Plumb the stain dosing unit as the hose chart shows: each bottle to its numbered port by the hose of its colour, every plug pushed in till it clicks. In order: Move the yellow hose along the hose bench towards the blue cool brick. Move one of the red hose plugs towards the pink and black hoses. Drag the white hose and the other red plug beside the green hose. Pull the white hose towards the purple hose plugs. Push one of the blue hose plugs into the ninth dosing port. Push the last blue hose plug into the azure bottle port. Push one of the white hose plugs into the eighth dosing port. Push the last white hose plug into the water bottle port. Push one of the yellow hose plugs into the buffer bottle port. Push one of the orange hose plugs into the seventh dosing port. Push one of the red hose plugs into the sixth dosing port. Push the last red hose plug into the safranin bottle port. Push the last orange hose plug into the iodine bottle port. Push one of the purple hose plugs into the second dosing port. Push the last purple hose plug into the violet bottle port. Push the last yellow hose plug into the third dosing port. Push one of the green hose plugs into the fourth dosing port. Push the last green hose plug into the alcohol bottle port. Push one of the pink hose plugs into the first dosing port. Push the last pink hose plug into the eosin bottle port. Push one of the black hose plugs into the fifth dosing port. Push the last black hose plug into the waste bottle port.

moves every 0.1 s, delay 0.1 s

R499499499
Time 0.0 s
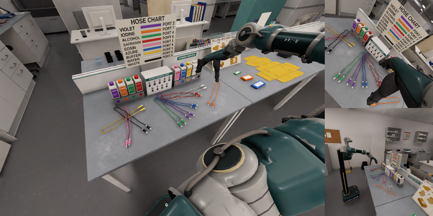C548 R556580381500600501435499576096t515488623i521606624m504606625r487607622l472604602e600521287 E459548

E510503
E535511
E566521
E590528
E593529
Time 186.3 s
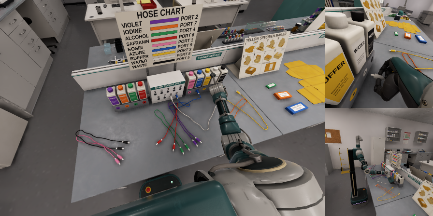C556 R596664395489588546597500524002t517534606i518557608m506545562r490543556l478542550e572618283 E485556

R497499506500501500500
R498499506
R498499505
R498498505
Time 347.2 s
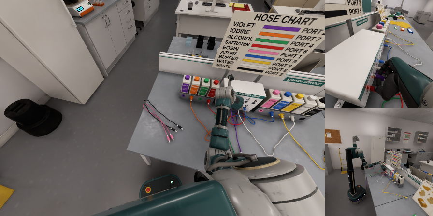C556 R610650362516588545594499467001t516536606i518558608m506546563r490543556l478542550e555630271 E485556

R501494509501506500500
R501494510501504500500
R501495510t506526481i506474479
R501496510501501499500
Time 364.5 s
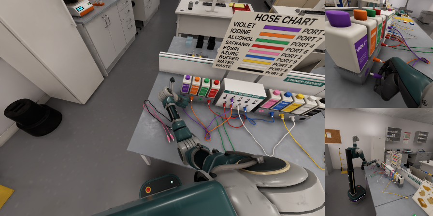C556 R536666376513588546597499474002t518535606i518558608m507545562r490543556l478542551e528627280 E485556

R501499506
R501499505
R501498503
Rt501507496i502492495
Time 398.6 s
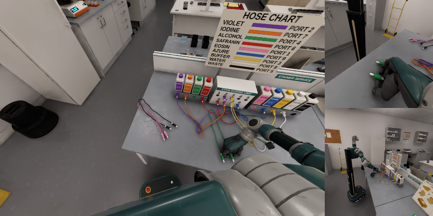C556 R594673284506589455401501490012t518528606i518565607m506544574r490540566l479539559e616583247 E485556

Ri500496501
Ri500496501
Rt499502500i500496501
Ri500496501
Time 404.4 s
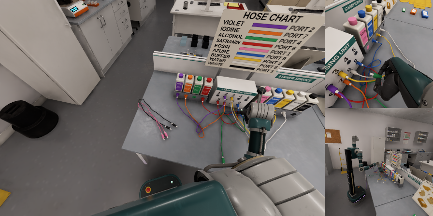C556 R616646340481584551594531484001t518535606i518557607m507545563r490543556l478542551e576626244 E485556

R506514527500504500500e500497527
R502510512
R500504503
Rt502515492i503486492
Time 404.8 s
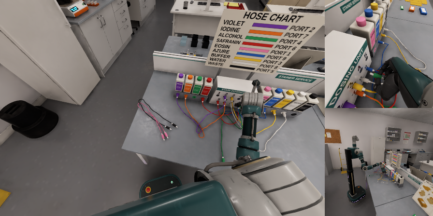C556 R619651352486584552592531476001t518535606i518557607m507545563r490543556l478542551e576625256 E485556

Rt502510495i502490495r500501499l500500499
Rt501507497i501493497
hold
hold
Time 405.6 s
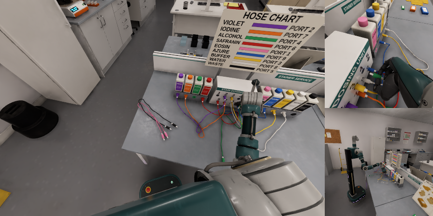C556 R620651355485583553592531477002t519534607i519558608m507545563r490544555l478542550e576625258 E485556

R502499509
R502498507
R501499505
R500499505
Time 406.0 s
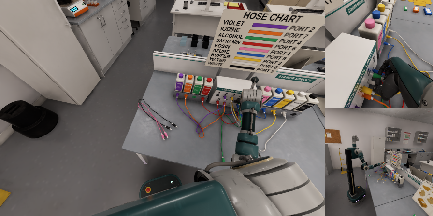C556 R621651360486583554593531478002t519534607i519558608m507545563r490544555l478542550e577624262 E485556

hold
R500498502t501510495i501491494l500500501
Rt502511494i501489493
Rt502513493i502488492
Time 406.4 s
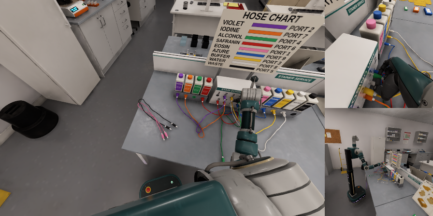C556 R621651361486583554593531477002t518535606i519558608m507545563r490544555l478542550e577623264 E485556

Rt503515492i503487492
Rt503516491i503485491
Rt503517491l501500500
hold
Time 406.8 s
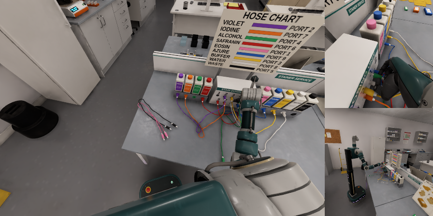C556 R621651361486583554593531477001t518535606i518557607m507545563r490544555l478542551e577623264 E485556

R499498501t503520489i504482488
R499496502500502500500t504526483i505477482r500500501
R499495504500505500500t505526481i506476481
R499495506500508500500t505527481
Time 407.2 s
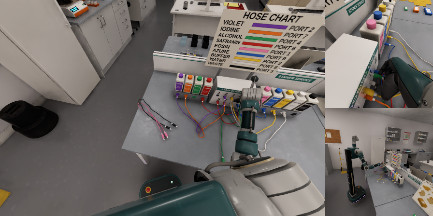C556 R621650361486583554592531477001t518535606i518558608m507545563r490544556l478542551e577623264 E485556

R499495509501509500500i506475480
R500495509501508499500
R500496510501506499500
R501496511501505499500
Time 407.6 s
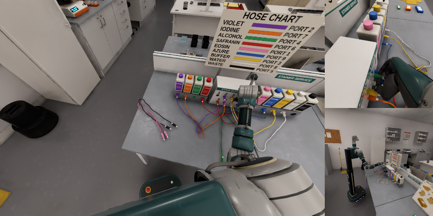C556 R621650363492584554589531466000t516536606i518558608m507545563r490543556l478542551e575623269 E485556

R501496511501503500500t506526481r500500499
R501497511
hold
R502497508501500499500
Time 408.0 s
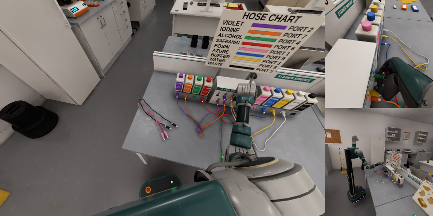C556 R622650365495583555587531462000t513537605i518559608m507545563r490543556l478542551e574623272 E485556

R503497508
R503497506
R501497503
R500497501503499499500
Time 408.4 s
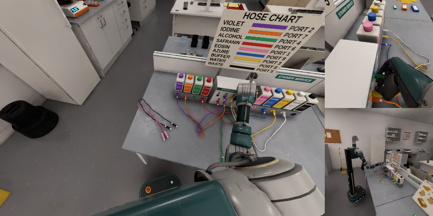C556 R622650365495583555587531461000t512537605i518558608m507545563r490543556l478542551e574623272 E485556

R499498499506498499500
R499498499505498499500
hold
hold
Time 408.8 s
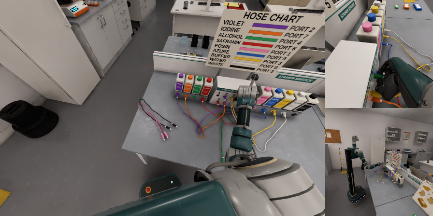C556 R622650364495581559588532465000t513537606i519558608m507545563r490543556l478542551e573624268 E485556

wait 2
Rt508523483i506476482m500500501r500499501l500500501
Rt506512494i503487491m500499505r500498503l501499503
R499498499t505498500i500502498m500499509r500497508l501498507
R499499499t504491501i499508500m499501507r500499505l500498505
Rt503490501i499508500m500500503r500499504
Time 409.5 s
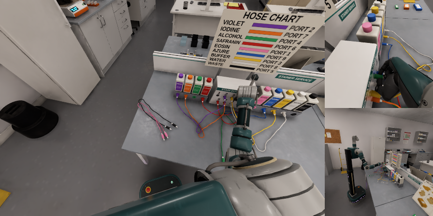C556 R622650364495581559588532465000t514536606i518559608m507544568r490541559l479540554e573624268 E485556

R500499498t501492501i499507501m500500502r500500504l500500502
R500491494500499500500t500498500i500502500m500500502r500500504e507498495
R500482487500496499500m500499503r500500505
R496480478500487499500i500499500l501500501
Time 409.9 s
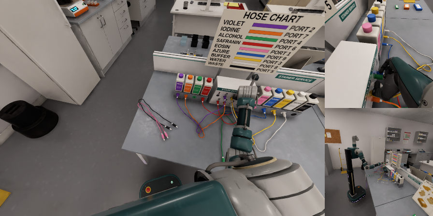C556 R622649363495580559588532465014t518527607i517567608m506544572r490540565l478539558e574624267 E485556

R489483470499478498500i500499500r500500501
R485487466499472498500r500500499
R484490468499470498500
R486494472500469498500
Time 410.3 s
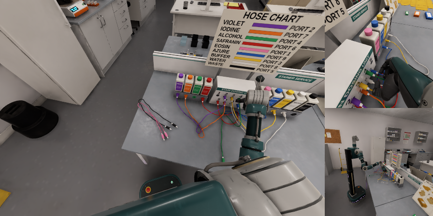C556 R618642353482581555595529489012t517527606i517566608m506543574r490540567l479539559e579624253 E485556

R487495476500468497500e518488461
R488497478500468497500e519485465
R488498480500468497500e518484470
R488499482501469498500
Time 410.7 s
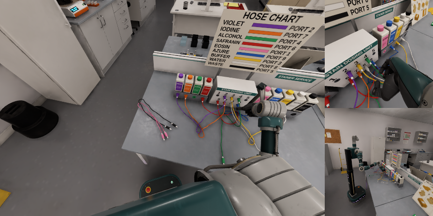C556 R612640343463583542592525531012t517528606i517566608m507543574r490540567l479539559e585620237 E485556

R488499483501469498500
R489499483501468498500
R489499483501468497500
R489499483502469498500
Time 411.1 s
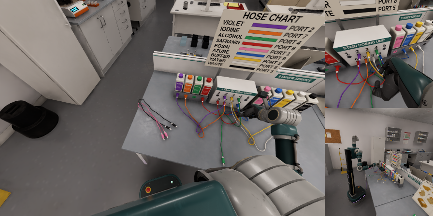C556 R607640335451584523570522568012t517528606i517566608m507543574r490540567l479539559e591614228 E485556

R488500484502469498500
R488500484502468498500
R488500484502468498500
R488500484502468499500
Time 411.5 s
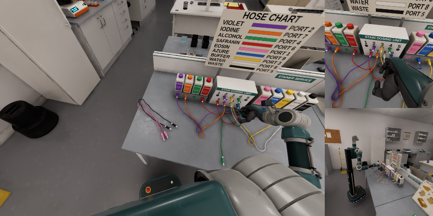C556 R602640328448585503534518592012t517528606i517566608m507543574r490540567l479539559e596608225 E485556

R487500484502468499500
R487499484503468499500
R487499484503469500500
R487499484503469500500
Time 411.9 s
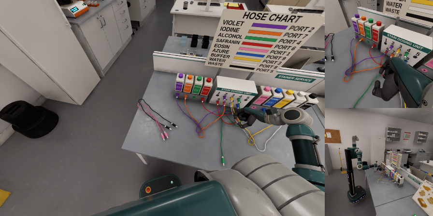C556 R598640320453586483491514599012t517528606i517566608m507543574r490540567l479539559e600604227 E485556

R487500484502469500500
R487500484502468500500
R487500484502468501500
R487500483503469501500
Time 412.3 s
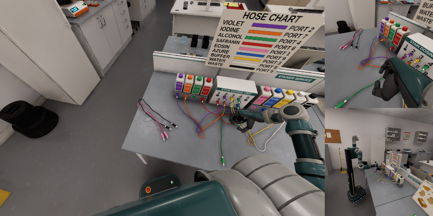C556 R593640313464587467450511586012t517528606i517566608m507543574r490540567l479539559e604601231 E485556

R487501483502469501500
R486503482502469501500
R486506482502468502500
R485511481502468502500e512484512
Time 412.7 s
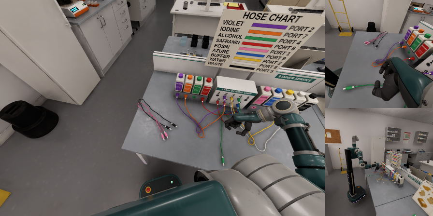C556 R589641306480588458417508556012t517528606i517566608m507543574r490540567l479539559e607598235 E485556

R485518480501469502500e512483512
R484528478501470502500e506491512
R483535477501471503500
R486536480501476502500
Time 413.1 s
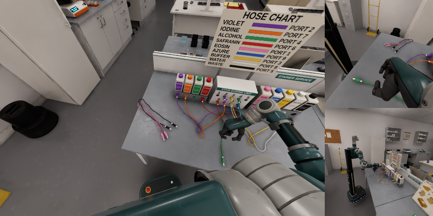C556 R584648298497589454401504515012t517528606i517566608m507543574r490540567l479539559e610594240 E485556

R490533486501483501500
R494520493500491501500
hold
R499500499
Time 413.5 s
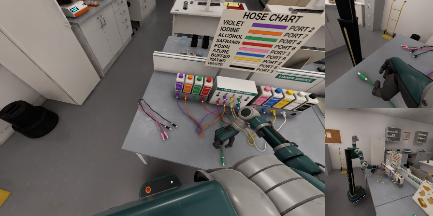C556 R580661292507589455401502489012t517528606i517566608m507543574r490540567l479539559e608596243 E485556

hold
hold
hold
R501506486501508500500
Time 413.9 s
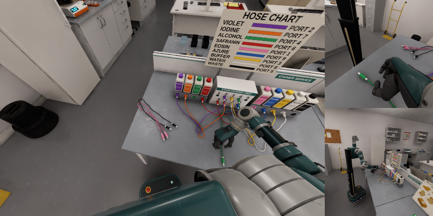C556 R580661292506589455401501489012t517528606i517566608m507543574r490540567l479539559e608597243 E485556

R503512473501514500500
R505515466500516499500
R504515471500514499500
R502517481500510500500
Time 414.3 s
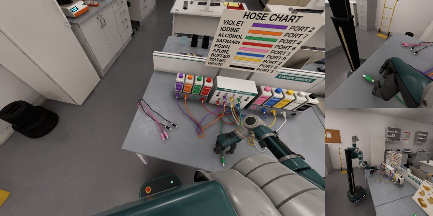C556 R581665284500589455400502504012t517528606i517566608m507543574r490540567l479539559e607597232 E485556

R500517490500506500500
R500516496
R499513499
R499508500
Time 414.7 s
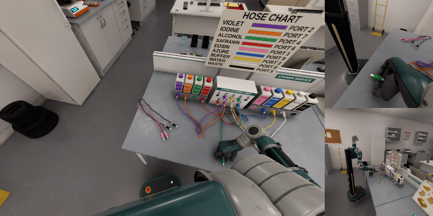C556 R582672278495589455401502514012t517528606i517566608m507543574r490540567l479539559e604599226 E485556

hold
hold
Rt499501501i499501502
hold
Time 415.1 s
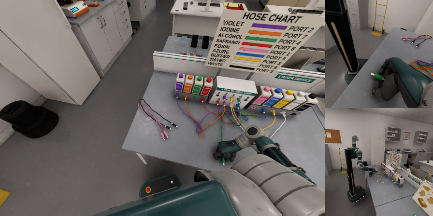C556 R582673279495589455401502514012t518527606i518565606m507543574r490540567l479539559e605599227 E485556

Rt498501501
Ri499501502
hold
hold
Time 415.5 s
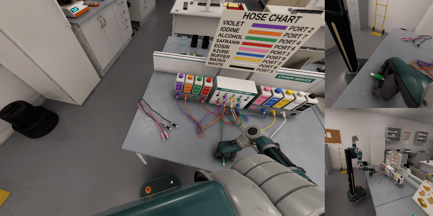C556 R582673279495589456401502514012t518528606i518566607m507543574r490540567l479539559e605599227 E485556

Ri499501503
Rt498503500i499499502
Rt499505500i500496501
Ri500496501
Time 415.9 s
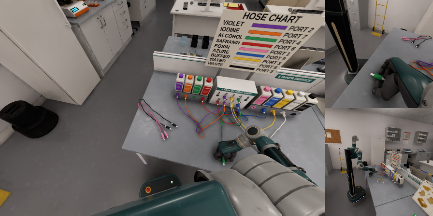C556 R582673279495589456401501514010t518529606i518565607m507543574r490540567l479539559e605599227 E485556

Ri500496500
Ri500496501
Rt499502500i500496501
Rt499502500
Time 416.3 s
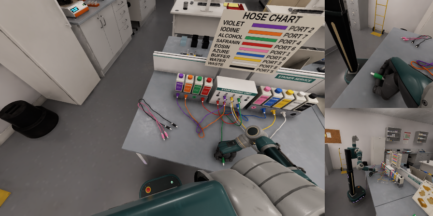C556 R582673279495589456401501514004t518532606i518560607m507543574r490540567l479539559e605599226 E485556

Rt499500500i500501501
Rt500505498i501495498m500500499r500500498l500500499
Rt501512495i502489495m500500497r500500497l500500497
R499503499t501516492i503486493
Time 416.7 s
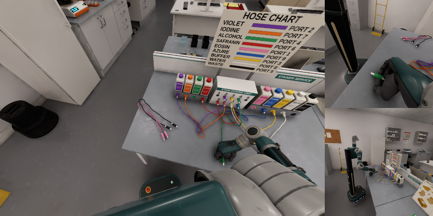C556 R582673279495589456401502514002t519534605i519558606m507543573r490540566l479539558e605599226 E485556

R499498499m500500497r500500497l501500498
R499492499t501515493i503487494m500500497r500500497l501501498
R499484499m500500497l500501498
R499477500t501511495i502490495m500500497r500500497l500500498
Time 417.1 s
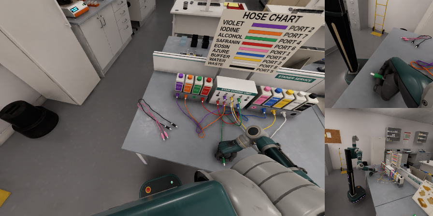C556 R581671278495589455401502514000t518535605i518558607m507543569r491540562l479540555e604599226 E485556

R499473500t500506497i501494497m500500497r500500497l500500498
R499472500m500500497l500500498
R499481500m500500497r500501497l500501498
Ri501494497
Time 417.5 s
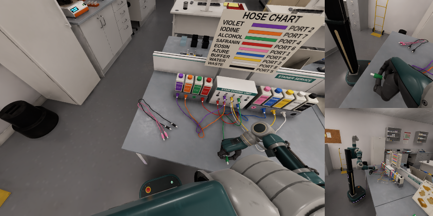C556 R581661279496590456401502514001t518534606i518558607m507543566r491540559l479540553e606595223 E485556

Rm500501498l500501499
Rr499501499l500501499
hold
hold
Rm500501499r500502499
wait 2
R499500501
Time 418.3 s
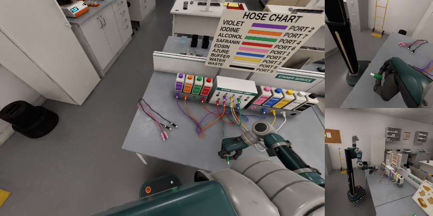C556 R582660278496589455401502514002t518534606i518558607m507545562r490543556l478542551e607594223 E485556

hold
hold
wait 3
R495493512500511500500
R491487523500522500500
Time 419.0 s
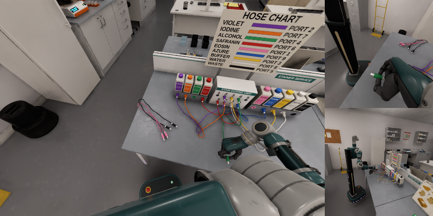C556 R582660279496589455401502514002t518534606i518558607m507545562r490543556l478542551e607594223 E485556

R489485530500529500500
R489488529500530500500t501507497i501493497
R489491528500531500500t501506497i501494497
R489494526500531501500t501508496i501492496
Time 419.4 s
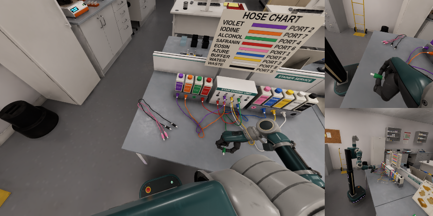C556 R577655289480589459412502547002t518534606i518558607m507545562r490543556l478542551e604598221 E485556

R489497524500532501500t501507496i501493496
R489498523501532500500
R490499522501531500500t501509496i501492496
R490499522500531500500t501511495i502490495
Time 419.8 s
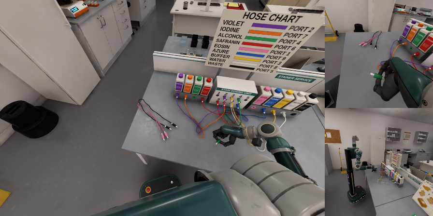C556 R573654300464589472441502581002t518534606i518558607m507545562r490543556l478542551e597603215 E485556

R490500522500531500500t501512494i502489494
R489500523501531500500t502514493i503488493
R489499522501531500500t502515492i503486492
R488499522501532500500
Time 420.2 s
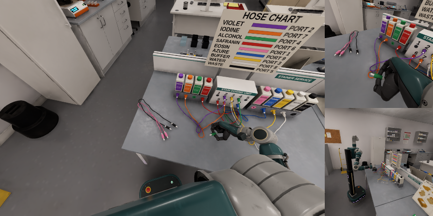C556 R569654310455589490480501598002t518535606i518557607m507545562r490543556l478542551e589608210 E485556

R489499522501532500500t502516491i503485491
R488499523501531501500
R488500523500531500500e456529508
R488500522500531500500e463524511
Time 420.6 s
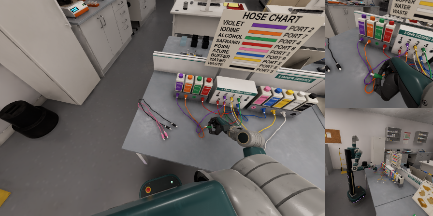C556 R565653320455588511524500597001t518535606i519557607m507545562r490543556l478542551e575618209 E485556

R489500522500532500500e469519514
R489500522500532500500e471517519
R489500523500531500500e471517524
R489500523500531499500e474517529
